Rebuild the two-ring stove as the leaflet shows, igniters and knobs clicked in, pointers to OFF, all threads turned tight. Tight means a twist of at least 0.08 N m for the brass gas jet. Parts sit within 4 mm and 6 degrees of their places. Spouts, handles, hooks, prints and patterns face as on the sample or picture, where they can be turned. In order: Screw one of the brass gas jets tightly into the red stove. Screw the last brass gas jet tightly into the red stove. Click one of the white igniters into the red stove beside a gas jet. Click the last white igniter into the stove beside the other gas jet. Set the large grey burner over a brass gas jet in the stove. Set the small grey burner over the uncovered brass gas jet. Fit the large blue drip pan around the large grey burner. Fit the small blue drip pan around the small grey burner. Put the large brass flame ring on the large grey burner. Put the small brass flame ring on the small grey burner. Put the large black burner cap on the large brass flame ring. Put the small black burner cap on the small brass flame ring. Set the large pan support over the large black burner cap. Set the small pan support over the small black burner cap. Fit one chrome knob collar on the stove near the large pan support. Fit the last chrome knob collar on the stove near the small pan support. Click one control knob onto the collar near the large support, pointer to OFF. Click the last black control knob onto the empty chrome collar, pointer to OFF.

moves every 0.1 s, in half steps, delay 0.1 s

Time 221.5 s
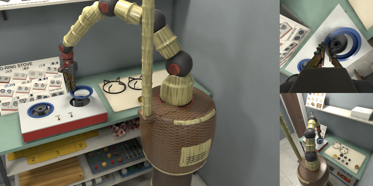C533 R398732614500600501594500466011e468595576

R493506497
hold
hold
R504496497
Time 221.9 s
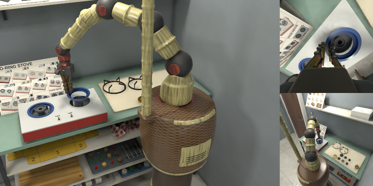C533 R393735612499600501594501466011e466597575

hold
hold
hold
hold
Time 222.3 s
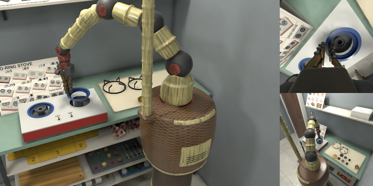C533 R393735612499600501594501466011e466597575

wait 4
R504510501498498498500
R507524503
R506536501
R502534500500500500500
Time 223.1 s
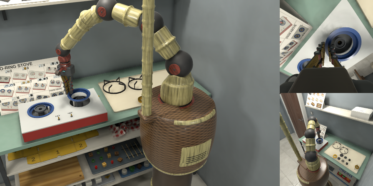C533 R394737613500600500594500466011e465600576

R504528497
R506522497
R504516499
R502512500
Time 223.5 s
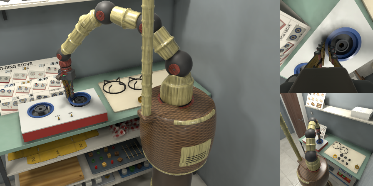C533 R394744613501600500594499466011e463604577

R502510500
R504506499
R504502499
hold
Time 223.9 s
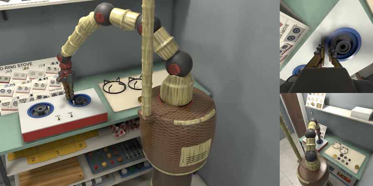C533 R394747613500600500594500466011e463606578

hold
R502502502
hold
R502496500
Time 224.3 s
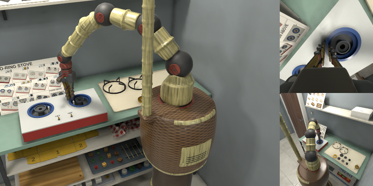C533 R394747613500600500594500466011e463606578

hold
hold
R502492500
R500476500
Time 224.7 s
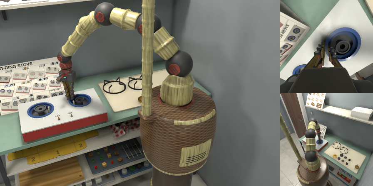C533 R394747613500600500594500466011e463606578

R502462500
R504454497
R504448497
R502448498
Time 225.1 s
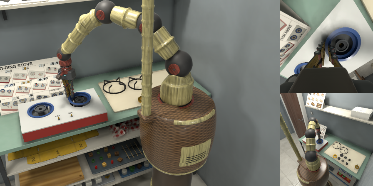C533 R394742613500600500594500466011e464602577

R504464499
R502478500500500500500
R504490499
hold
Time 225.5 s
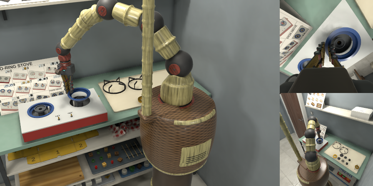C533 R394735613500600500594500466011e466598576

hold
hold
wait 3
R502510498
R502526498
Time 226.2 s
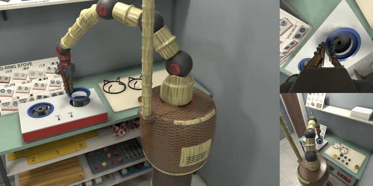C533 R394735613500600500594500466011e466598576

R504538497
R502536500
R502526500
R504520497
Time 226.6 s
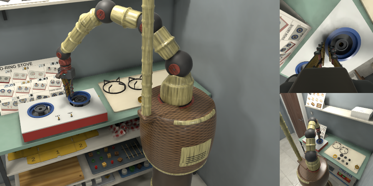C533 R393742613500600500594500467011e464602577

R504514497
R504514497
R504512499
R504508499
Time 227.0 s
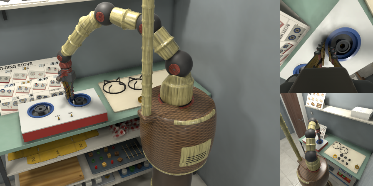C533 R393747613500600500594500466011e463605577

hold
hold
hold
hold
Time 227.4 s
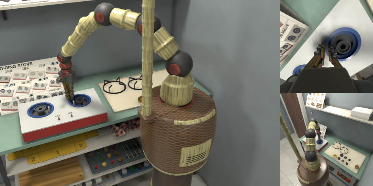C533 R394747613500600500594500467011e463606578

hold
R504500499500500500513
R502498498
R502498500
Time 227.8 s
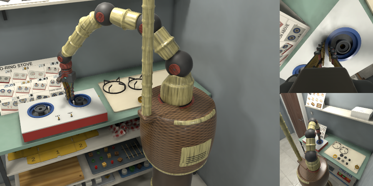C533 R394747613500600500594500467011e463606577

hold
hold
R502496500500500500493
hold
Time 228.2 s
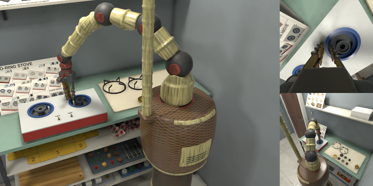C533 R394747613500600500594500466023e463606577

hold
hold
hold
R504478499500500500510
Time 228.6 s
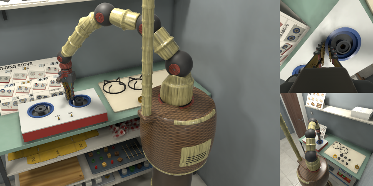C533 R393747613500600500594500466012e463606578

R504462499500500502540
R511452502500500502540
R527460501500500500540
R552470509500500500540
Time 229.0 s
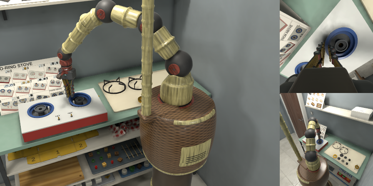C533 R395741613499600500594501466012e465602577

R578480515500498500540
R599492519500498500540
R609496522500496498540
R613502521500496498540
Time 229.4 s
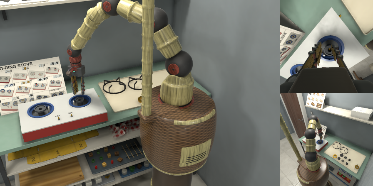C533 R407739616499600500594501467037e472594578

R612504523500496500540
R614508523500496500500
R614508523500496498500
R614506523500496498500
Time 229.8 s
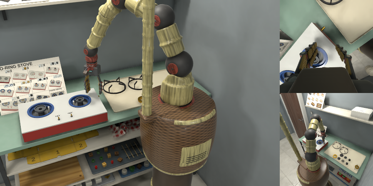C533 R433740621499600500595501470077e483587582

R612506523500494498500
R613506521
R613506521502496498500
R613506521502496498500
